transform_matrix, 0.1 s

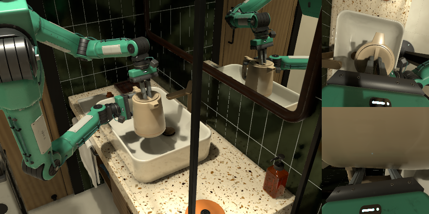R 538 115 1026, 99 11 0, 2 -21 -98, 68. L 532 25 1107, 3 -26 -96, -100 -10 0, 12. Base. Camera 138 -1040 1746, 33 78 -52, 91 -41 -3
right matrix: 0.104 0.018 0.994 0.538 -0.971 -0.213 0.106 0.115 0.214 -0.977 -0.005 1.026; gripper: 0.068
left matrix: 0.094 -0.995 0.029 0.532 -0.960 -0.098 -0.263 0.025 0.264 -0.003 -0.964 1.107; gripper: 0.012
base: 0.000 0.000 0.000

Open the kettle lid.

right matrix: 0.112 0.022 0.993 0.536 -0.970 -0.215 0.114 0.116 0.216 -0.976 -0.003 1.024; gripper: 0.078
left matrix: 0.083 -0.996 0.037 0.531 -0.915 -0.091 -0.392 0.029 0.394 -0.001 -0.919 1.124; gripper: 0.000
